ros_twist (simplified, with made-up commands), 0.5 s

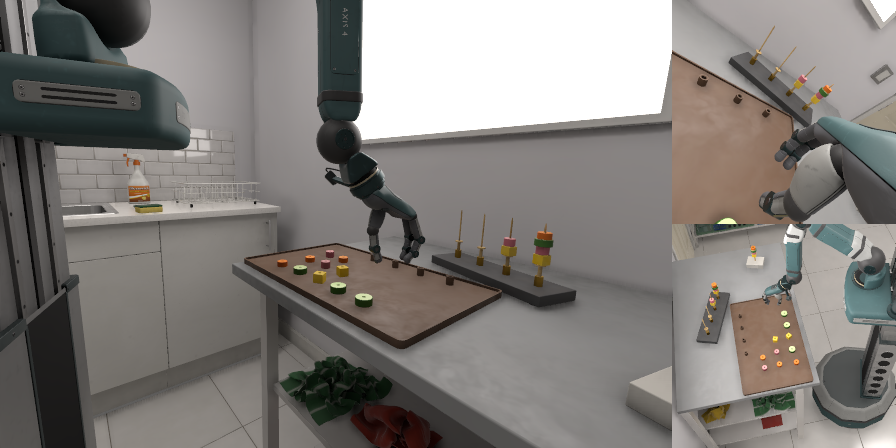R 505 -43 102, 0 0 -100, 99 -13 0, 40, tips 15 19 124, 24 74 125, 7 75 126. Base. Camera 185 -549 257, 37 92 -16, 93 -37 2

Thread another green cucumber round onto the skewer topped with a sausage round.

twist: {linear: {x: -0.106, y: -0.003, z: -0.065}, angular: {x: 0.02, y: -0.01, z: -0.05}}
gripper: {position: 0.040}
thumb: {thumb_x: 0.000, thumb_y: 0.000, thumb_z: 0.000}
index: {index_x: 0.000, index_y: 0.000, index_z: 0.000}
middle: {middle_x: 0.000, middle_y: 0.000, middle_z: 0.000}
cmd_vel: {linear: {x: 0.000, y: 0.000}, angular: {z: 0.000}}
